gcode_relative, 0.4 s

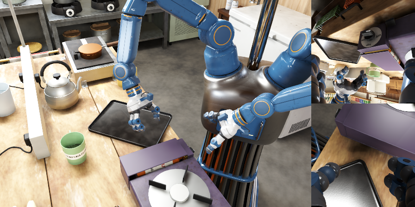R 348 -347 132, 29 55 -78, 91 -42 5, 66, tips 0 -45 116, 15 44 117, -15 44 117. L 348 -100 159, 2 -67 -74, 96 21 -16, 115, tips 0 72 116, 15 -71 117, -15 -71 117. Camera 1059 -55 819, -74 -27 -61, -35 94 1

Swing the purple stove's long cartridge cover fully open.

T1 G91 G1 X5.2 Y3.7 Z-22.9 A3.6 B-0.4 C-9.1 S65.9
T2 G91 G1 X-11.3 Y-5.9 Z-20.7 A-3.8 B0.5 C8.6 S114.6
